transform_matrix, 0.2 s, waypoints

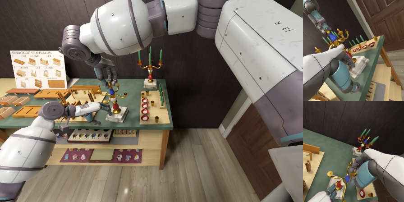R 794 -44 248, 0 2 -100, 67 -74 -1, 15, tips 21 41 153, 34 75 154, 9 76 154. L 769 41 43, 13 -34 -93, -30 88 -36, 61, tips 22 -17 153, 30 -99 155, 6 -99 154. Base. Head -24 40. Camera 216 -34 565, 71 -32 -63, -41 -91 0
right matrix: 0.741 0.671 0.005 0.794 0.671 -0.741 0.023 -0.044 0.019 -0.014 -1.000 0.248; gripper: 0.015; thumb: 0.021 0.041 0.153; index: 0.034 0.075 0.154; middle: 0.009 0.076 0.154
left matrix: -0.947 -0.296 0.129 0.769 -0.322 0.885 -0.337 0.041 -0.014 -0.360 -0.933 0.043; gripper: 0.061; thumb: 0.022 -0.017 0.153; index: 0.030 -0.099 0.155; middle: 0.006 -0.099 0.154
base: 0.000 0.000 0.000
head: -0.422 0.690

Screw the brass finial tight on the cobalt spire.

right matrix: 0.928 0.373 -0.009 0.796 0.373 -0.928 0.003 -0.044 -0.007 -0.006 -1.000 0.246; gripper: 0.000; thumb: 0.024 0.059 0.147; index: 0.033 0.068 0.152; middle: 0.009 0.069 0.151
left matrix: -0.947 -0.304 0.100 0.769 -0.320 0.897 -0.305 0.041 0.003 -0.320 -0.947 0.026; gripper: 0.058; middle: 0.006 -0.093 0.156
